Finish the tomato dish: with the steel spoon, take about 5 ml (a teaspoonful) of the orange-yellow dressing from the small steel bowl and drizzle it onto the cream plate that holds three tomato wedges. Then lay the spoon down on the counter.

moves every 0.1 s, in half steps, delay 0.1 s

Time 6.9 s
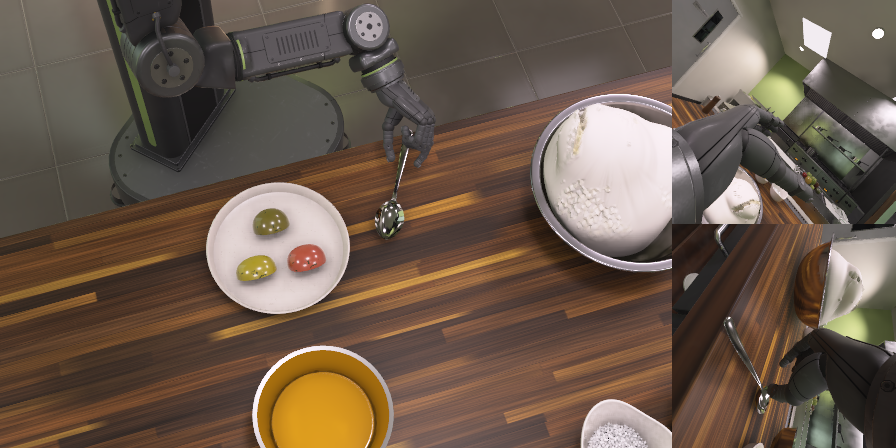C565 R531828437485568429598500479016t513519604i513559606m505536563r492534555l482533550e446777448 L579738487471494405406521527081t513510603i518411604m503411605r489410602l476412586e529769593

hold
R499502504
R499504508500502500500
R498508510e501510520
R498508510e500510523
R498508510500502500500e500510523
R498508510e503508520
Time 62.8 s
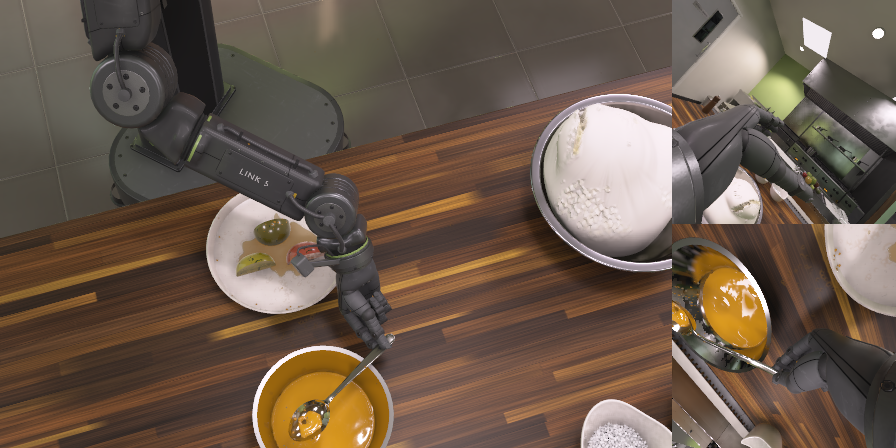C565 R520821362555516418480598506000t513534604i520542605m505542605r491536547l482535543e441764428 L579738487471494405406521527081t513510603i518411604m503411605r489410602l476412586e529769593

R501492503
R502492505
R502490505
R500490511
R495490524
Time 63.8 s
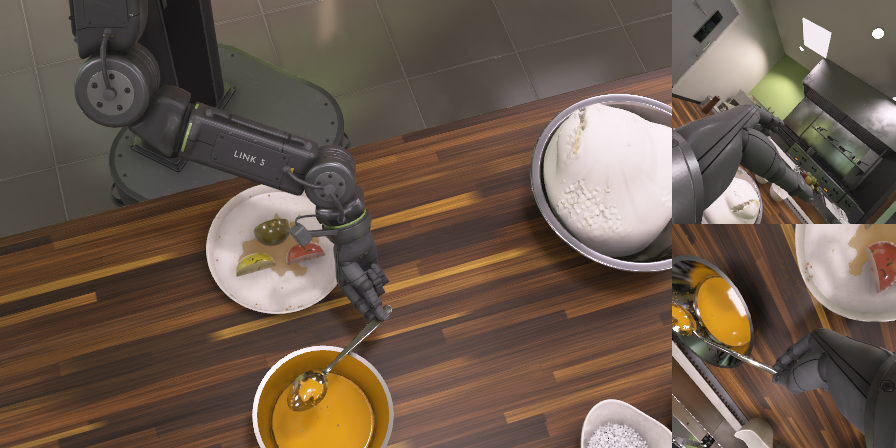C565 R519818373555517418480598507000t513534604i520542605m505542605r491536547l482535543e434766429 L579738487471494405406521527081t513510603i518411604m503411605r489410602l476412586e529769593

R477488619
R475492617
R475498612e471524543
R475502612
R474508614
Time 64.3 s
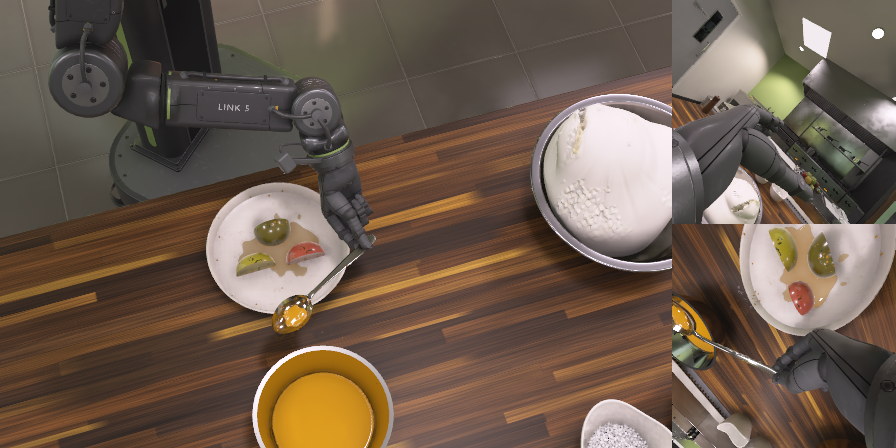C565 R513816398555517418480598507000t513534604i520542605m505542605r491536547l482535543e425769436 L579738487471494405406521527081t513510603i518411604m503411605r489410602l476412586e529769593

R474512614
R474514610
R480516599e484530566
R488516583501500498500e488532577
R496512562501502496500e490528577
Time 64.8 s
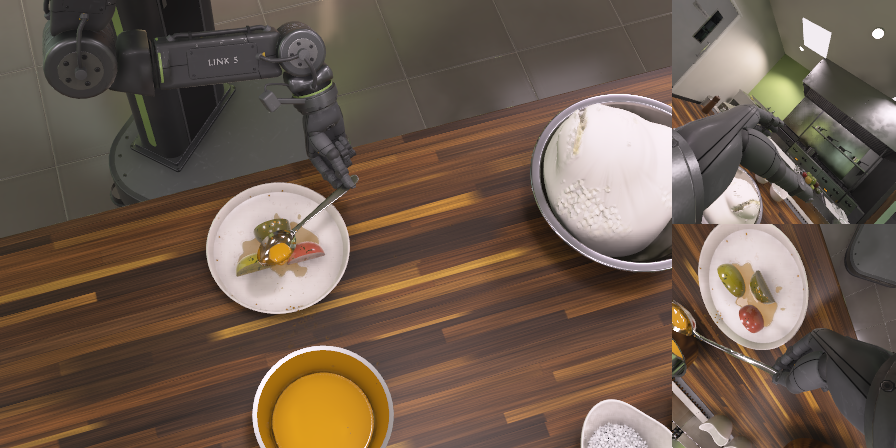C565 R508819425555517418481598507000t513534604i520542605m505542605r491536547l482535543e419776451 L579738487471494405406521527081t513510603i518411604m503411605r489410602l476412586e530769593

R503504542504500489500e488518566
R509490527507500477500e483510551
R511476517510500463500e473502533
R511464511513504454500
R509458505515504448500
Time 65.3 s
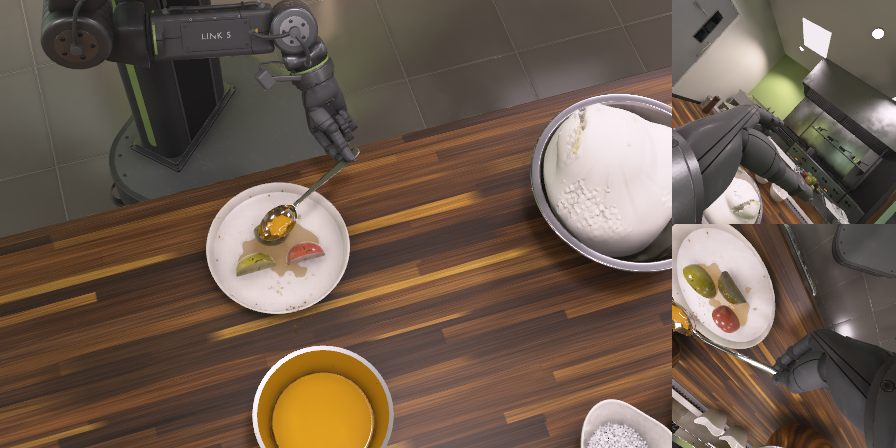C565 R510817432557512419496599512000t513534604i520542605m505542605r491536547l482535543e414778462 L579738487471494405406521527081t513510603i518411604m503411605r489410602l476412586e530769593

R507458503515506450500
R504462501512506456500
R504466501511508459500
R502468501511508464500
R502472501511508466500
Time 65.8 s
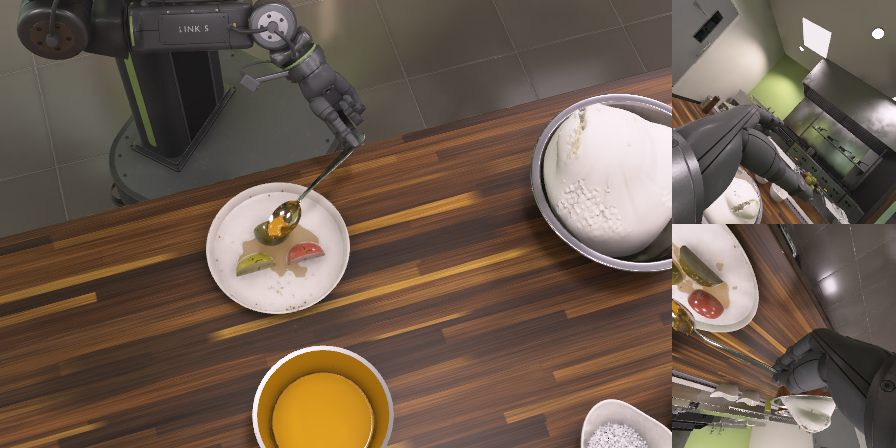C565 R511809433555502417529593522000t513534604i520542605m505542605r491536547l482535543e409777464 L579738487471494405406521527081t513510603i518411604m503411605r489410602l476412586e530769593

R500476500509506471500
R499480502506506479500
R501484503506504485500
R502488505504504491500
R503494503502502494500
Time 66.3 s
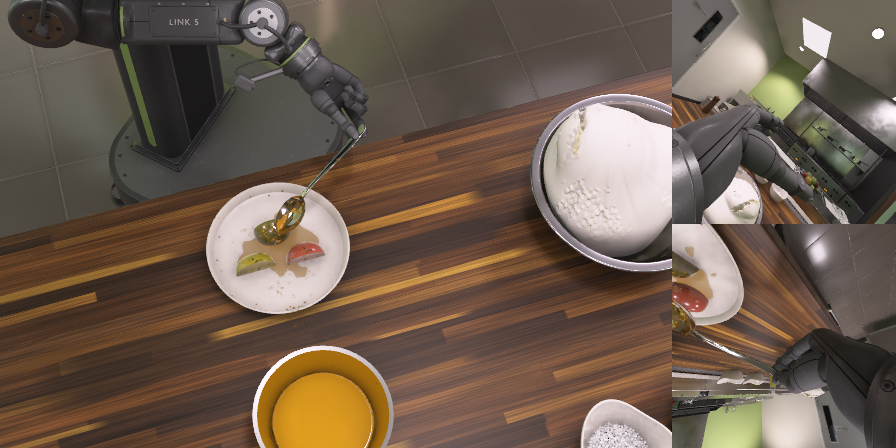C565 R512804433551497414548584526000t513534604i520542605m505542605r491536547l482535543e407777468 L579738487471494405406521527081t513510603i518411604m503411605r489410602l476412586e530769593

R501496503
hold
R497498501
hold
hold
